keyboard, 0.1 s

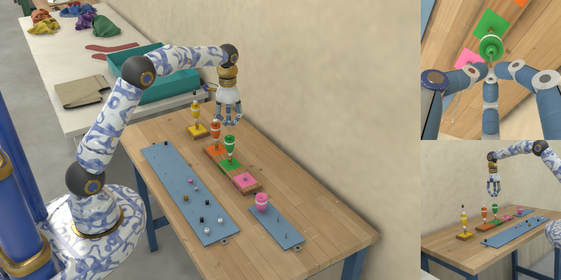R 28 762 1222, 0 100 0, 86 0 50, 10, tips 0 -12 146, 11 7 146, -12 7 146. Base. Camera 979, -3 57 82, 100 5 0

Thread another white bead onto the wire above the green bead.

> f7 x10
